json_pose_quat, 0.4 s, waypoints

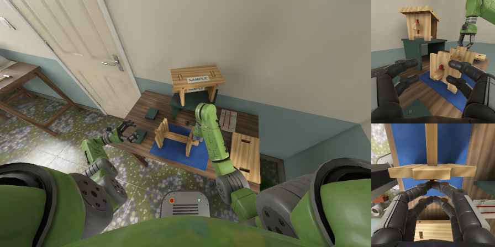R 447 -80 155, 1 5 -100, 95 -31 0, 0, tips 18 -7 145, 18 2 144, -18 4 146, -18 -5 146. L 506 302 174, 42 -91 0, -91 -42 0, 56, tips 18 36 136, 18 -36 136, -18 -36 136, -18 36 136. Base. Camera 103 1 832, 55 -1 -83, -1 -100 0
{"right": {"position": [0.447, -0.080, 0.155], "rotation": [0.016, -0.808, -0.589, -0.021], "gripper": 0.000, "thumb": [0.018, -0.007, 0.145], "index": [0.018, 0.002, 0.144], "middle": [-0.018, 0.004, 0.146], "ring": [-0.018, -0.005, 0.146]}, "left": {"position": [0.506, 0.302, 0.174], "rotation": [0.381, 0.596, -0.378, 0.597], "gripper": 0.056, "thumb": [0.018, 0.036, 0.136], "index": [0.018, -0.036, 0.136], "middle": [-0.018, -0.036, 0.136], "ring": [-0.018, 0.036, 0.136]}, "base": [0.000, 0.000, 0.000]}

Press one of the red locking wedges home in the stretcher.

{"right": {"position": [0.436, -0.120, 0.160], "rotation": [0.016, -0.789, -0.614, -0.016], "gripper": 0.074, "thumb": [0.018, -0.047, 0.148], "index": [0.018, 0.049, 0.147], "middle": [-0.018, 0.050, 0.147], "ring": [-0.018, -0.050, 0.147]}, "left": {"thumb": [0.018, 0.035, 0.136]}}
